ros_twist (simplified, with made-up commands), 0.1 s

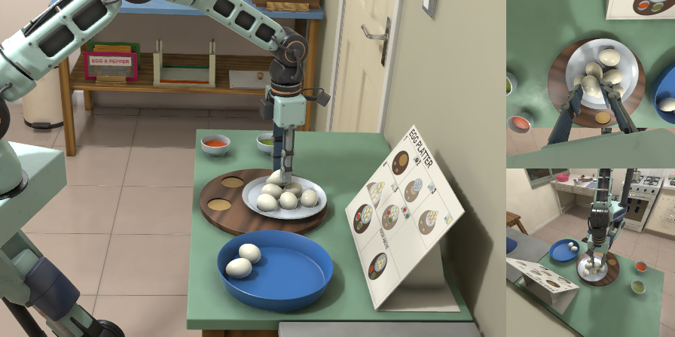R 499 391 88, 2 2 -100, 54 -84 0, 40. Camera 764 -946 819, -21 85 -48, 96 26 5

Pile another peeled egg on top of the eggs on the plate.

twist: {linear: {x: -0.005, y: -0.064, z: 0.107}, angular: {x: 0.00, y: 0.00, z: 0.00}}
gripper: {position: 0.040}
